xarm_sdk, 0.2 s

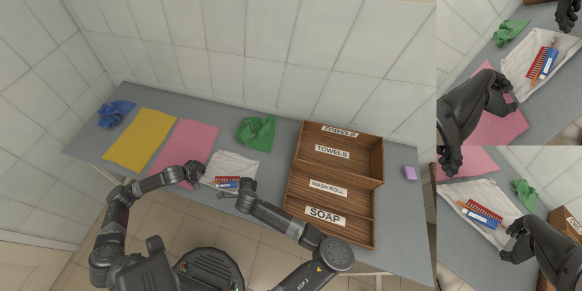R 479 -95 59, 2 0 -100, 98 21 2, 42, tips 15 17 125, 21 73 125, 4 74 125, -12 74 122, -28 76 109. L 483 134 62, 1 0 -100, -97 24 -1, 30, tips 15 -24 125, 21 -69 125, 4 -69 126, -12 -70 122, -28 -72 109. Base. Camera 140 -170 1010, 48 24 -84, 35 -94 -7
right.set_servo_cartesian([478.7, -95.4, 59.3, 179.1, 0.0, 102.0])
right.set_gripper_position(368)
right.move_thumb(15.0, 17.0, 124.7)
right.move_index(20.6, 73.4, 125.2)
right.move_middle(4.3, 73.5, 125.3)
right.move_ring(-12.2, 74.0, 121.7)
right.move_little(-27.6, 76.0, 109.4)
left.set_servo_cartesian([482.8, 133.8, 62.2, -179.3, 0.0, -104.0])
left.set_gripper_position(267)
left.move_thumb(15.0, -24.1, 124.5)
left.move_index(21.3, -69.3, 125.4)
left.move_middle(3.8, -69.2, 125.5)
left.move_ring(-12.3, -69.8, 121.6)
left.move_little(-27.7, -71.9, 109.3)
base.move(0.0, 0.0, 0.0)

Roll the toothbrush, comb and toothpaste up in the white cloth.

right.set_servo_cartesian([477.5, -93.5, 56.2, 179.1, 0.0, 101.5])
right.set_gripper_position(301)
right.move_thumb(15.0, 22.0, 124.7)
right.move_index(20.6, 70.4, 125.2)
right.move_middle(4.3, 69.5, 125.3)
right.move_ring(-12.2, 71.1, 121.7)
right.move_little(-27.6, 73.2, 109.4)
left.set_servo_cartesian([480.4, 125.6, 57.1, -178.9, 0.1, -103.0])
left.set_gripper_position(258)
left.move_thumb(15.0, -24.9, 124.5)
left.move_index(21.3, -68.5, 125.4)
left.move_middle(3.8, -68.2, 125.5)
left.move_ring(-12.3, -69.5, 121.6)
left.move_little(-27.7, -71.7, 109.3)
base.move(0.0, -0.1, 0.0)
